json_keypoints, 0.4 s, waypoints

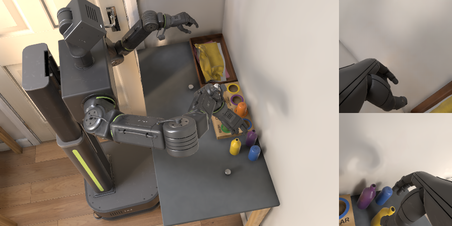R 550 -243 152, 22 -1 -98, 58 -80 14, 52, tips 13 7 105, 20 71 105, 5 71 105, -9 34 55, -18 33 50. L 509 268 196, 61 -2 -79, -79 3 -61, 17, tips 12 -19 105, 13 -61 106, 5 -36 62, -8 -34 55, -18 -33 50. Base. Camera 227 -821 1311, 6 52 -85, 97 -22 -6
{"right": {"points": [523.4, -242.0, 268.6, 528.6, -214.4, 146.6, 570.4, -272.0, 156.5], "thumb": [12.9, 6.8, 104.6], "index": [19.8, 71.3, 105.1], "middle": [5.4, 71.3, 105.5], "ring": [-8.7, 34.2, 55.1], "little": [-17.7, 33.2, 49.6]}, "left": {"points": [435.2, 270.3, 290.4, 494.2, 268.2, 184.3, 523.6, 267.0, 207.2], "thumb": [12.3, -18.6, 104.9], "index": [12.6, -60.6, 105.6], "middle": [5.5, -36.3, 62.4], "ring": [-8.4, -34.0, 55.3], "little": [-18.1, -32.8, 49.5]}, "base": [0.0, 0.0, 0.000]}

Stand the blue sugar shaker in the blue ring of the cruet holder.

{"right": {"points": [519.9, -242.2, 269.7, 525.8, -214.9, 147.6, 567.6, -272.6, 157.9], "thumb": [13.0, 6.5, 104.6], "index": [19.8, 71.1, 105.1], "middle": [5.4, 71.2, 105.5], "little": [-17.4, 33.2, 49.7]}, "left": {"points": [431.8, 269.0, 292.1, 491.1, 267.0, 186.1, 520.5, 265.8, 209.2], "thumb": [12.5, -19.0, 105.0], "index": [12.3, -61.6, 106.1], "middle": [5.4, -36.3, 61.8], "ring": [-8.4, -34.0, 54.7], "little": [-17.7, -32.9, 48.9]}, "base": [13.9, 13.6, -0.004]}
